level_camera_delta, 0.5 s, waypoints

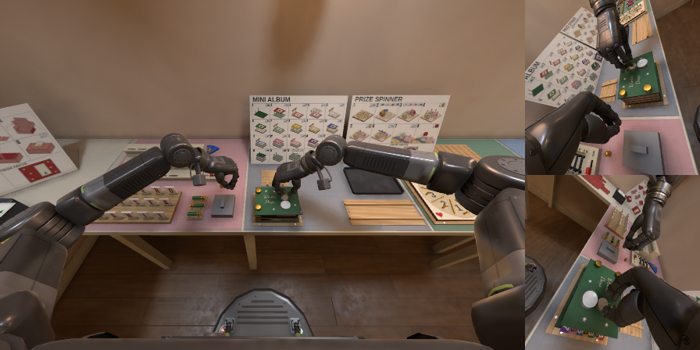R 79 500 361, 0 100 0, -99 0 17, 14, tips 15 29 124, 24 58 125, 6 58 125, -10 41 64, -22 39 58. L -116 486 379, 0 100 0, -87 0 -50, 0, tips 15 -42 124, 24 -51 125, 6 -50 125, -10 -41 60, -22 -41 55. Base. Head 0 47. Camera 601, 0 75 66, 100 0 0

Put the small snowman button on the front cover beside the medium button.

R500493500500500500486t500510500i500493500m500493500r500500503l500500502 L500500500t500497499i500502499m500502499r500500500l500500500 B500500500
